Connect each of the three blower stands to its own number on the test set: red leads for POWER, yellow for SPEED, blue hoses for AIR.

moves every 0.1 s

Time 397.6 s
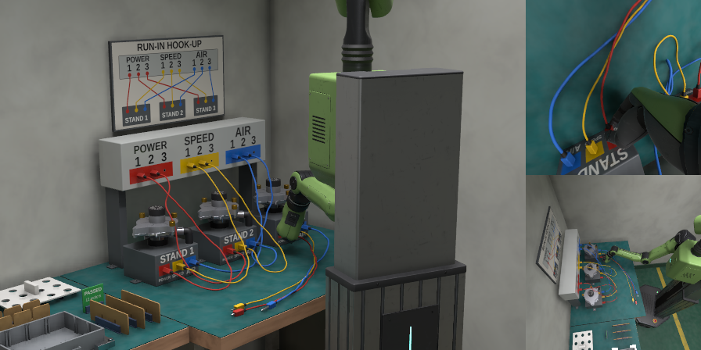C512 R518672838493548587464580453001t517535624i516557626m507545562r490544555e560629745

hold
Rr500500501
hold
R499500500499499499500
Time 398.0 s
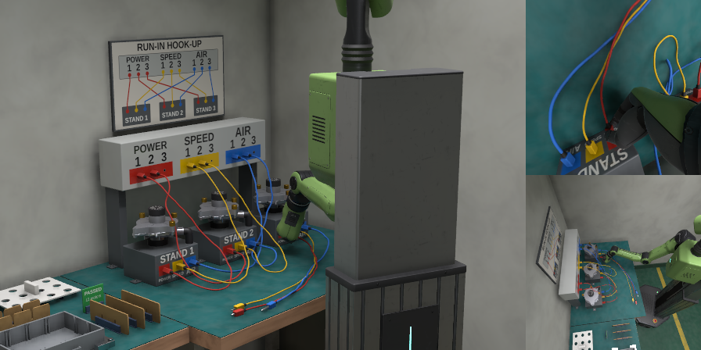C512 R518672838493548587464580452001t517535624i516558626m507545562r490544556e560629745

R498500499497498498500
R498500500498498498500t500511497i502486495
R498499502499499499500
R497499503
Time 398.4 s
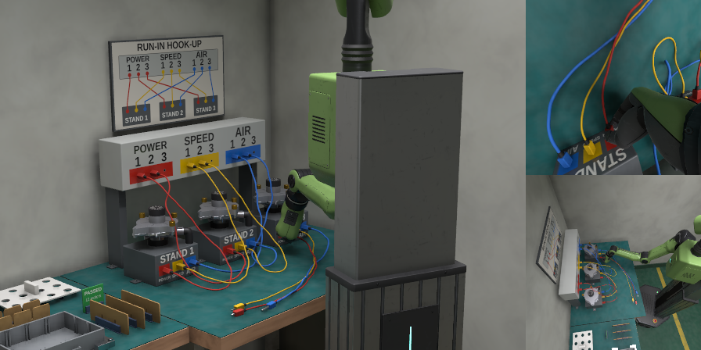C512 R517672839492551586467580450002t517534624i516557626m507545562r490544556e559628747

R497500503
R496500503
R496499504
Rt500515495i503484494
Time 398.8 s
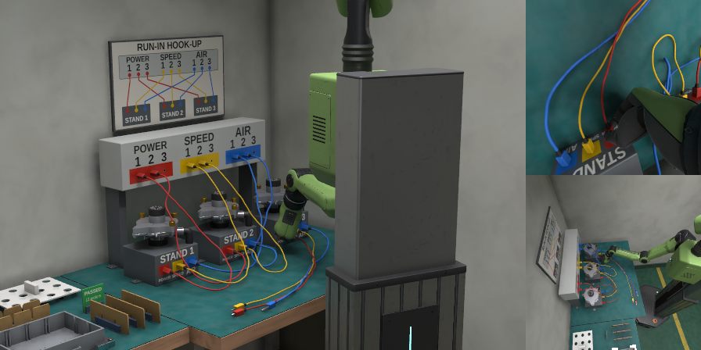C512 R516672839492551585467580449001t517535624i516557626m507545562r490544556e558626748

R497500503t500517493i504481492
Rt500520492i504478490
Rt500522491i503476488
R499500501500500500500t500525490i501474487
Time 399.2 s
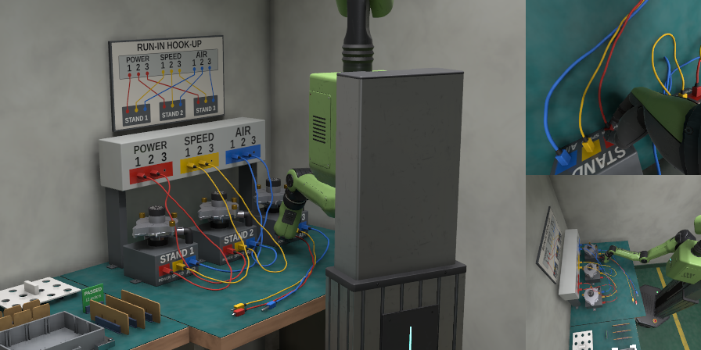C512 R516672840492551586467580449001t517535624i517557625m507545562r490544556e558626749

Rt501526489i504473486
R498500502i505473487
Rt501528487i505471485
R497497504t503537480i508463477
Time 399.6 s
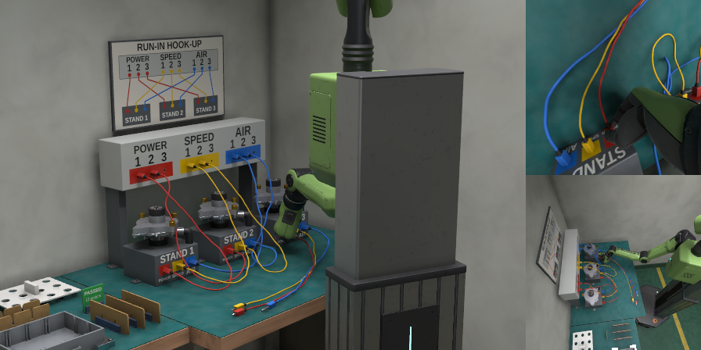C512 R516672840492551585467580449000t517535624i517557625m507545562r490544556e558626749

R495495507t503538479i508462475
R493495509i508461475
R492494510
R492493511t502535481
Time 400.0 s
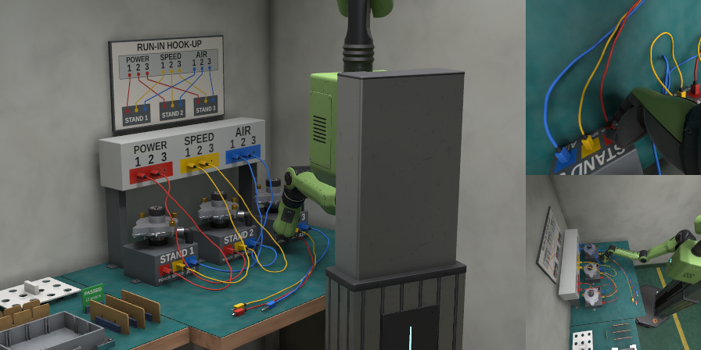C512 R515671841493552585467579448000t518538623i516559626m507545562r490544556e557625750

R492494511t503535480
R492494510
R492492509
R492493510
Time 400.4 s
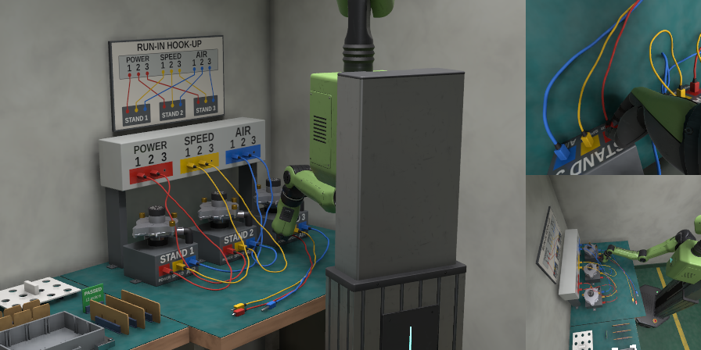C512 R515671842493553584467579448000t518540622i516560626m507545562r490544556e556623752

R493494510
R493494510
R493494509
R495496506
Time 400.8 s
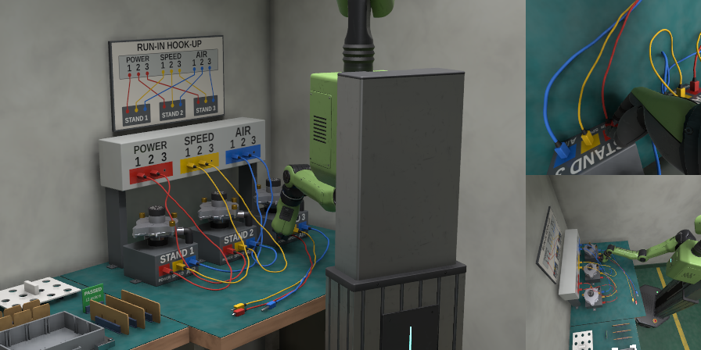C512 R514670842493553585468579448000t520542621i516562626m507545562r490544556e556623753

R499499502
R501501500
R502502499
hold
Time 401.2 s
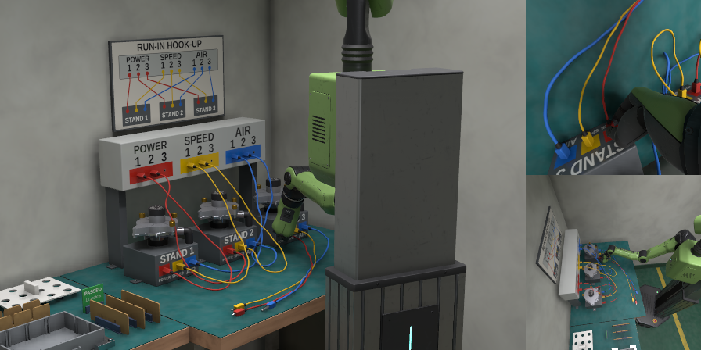C512 R515671842492551586467580449000t519542621i515562626m507545562r490544556e557624751

R502501500
Rt502528485i509458477
Rt501523489i507463482r500500499
Rt500516494i505472489m500501499
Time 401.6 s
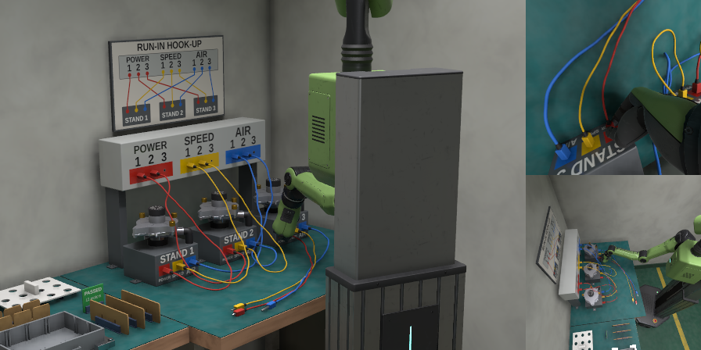C512 R515671842492551586467580449000t518540622i515561626m507545562r490544555e557625750

R501500500t500507497i502488497
Rt500502499i499502500m500500501r500500501
R501500500500500500500t500501499i499503500m500499501
R500500500t501499499i500504499
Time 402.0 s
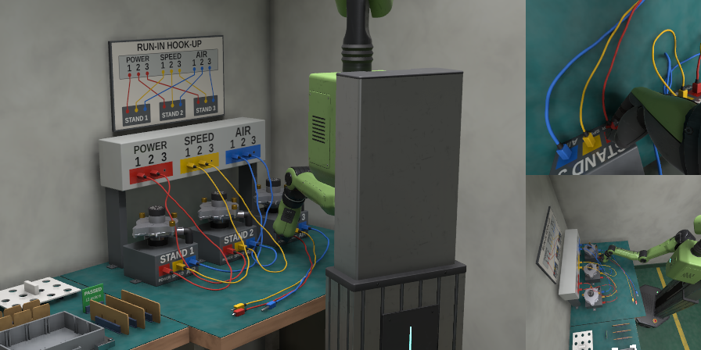C512 R515671842492551586467580450001t517539622i515564627m507545563r490544556e557625750

Rt501497499i500503499
Ri500503500
Rt500498500
Rt498496502i500499500m500499505r500498504
R500498496t498495502m500498507r500499505
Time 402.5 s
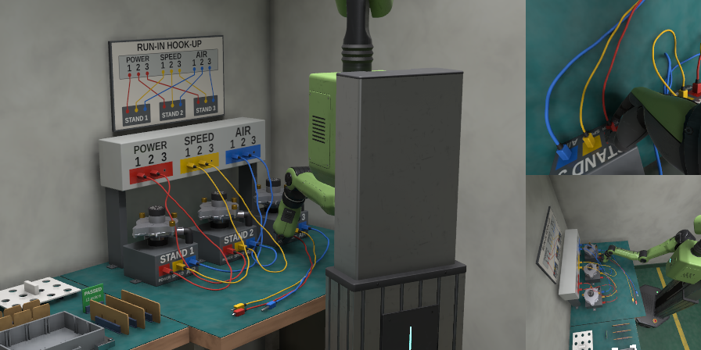C512 R515671842492551586467580450006t518535622i515567626m507544564r490543557e557625750

R500495492t498495502i500497499m499499505r500499505
R502490487500500501500m499500503r500499505
R505485482499500501500t499498501m500500502
R509480477499506504500m500500502r500499503
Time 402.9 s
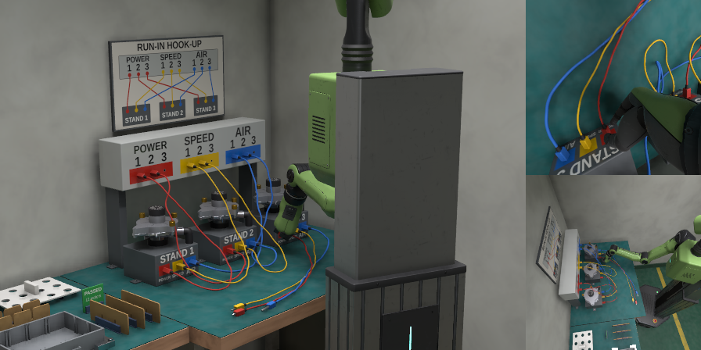C512 R516667836492552585466579449009t516530624i515565625m506543570r490541564e558629745

R512477475499513508500m500500502r500499502
R513479476499519512500m500500502
R512481480499522514500m500500502
R510483483499523515500m500500502
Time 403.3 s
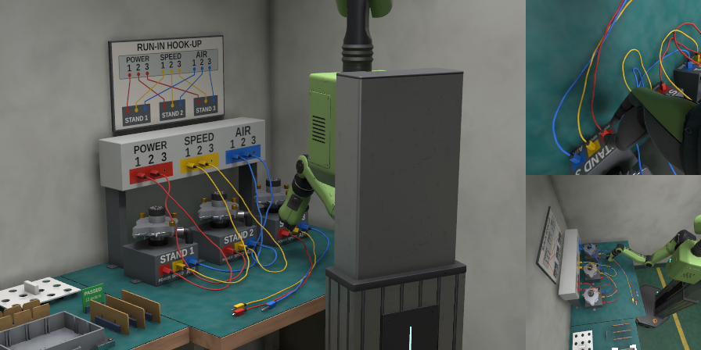C512 R522658826505553585442570459009t516529624i515565625m507542572r490540566e561635735

R510485485499523516500m500501502
R511485485499522517500
R511485485499522517500
R511486485499521517500
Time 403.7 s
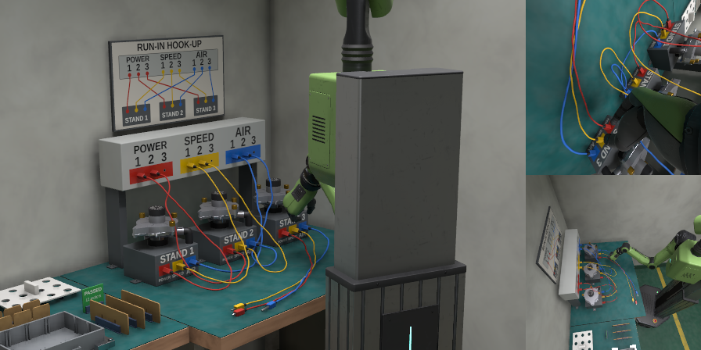C512 R528651818519558579416551483010t516529624i515565625m507543574r490540566e565638728

R512486485499521518500
R512486485499520518500
R512487484499520519500
R513487484499520519500
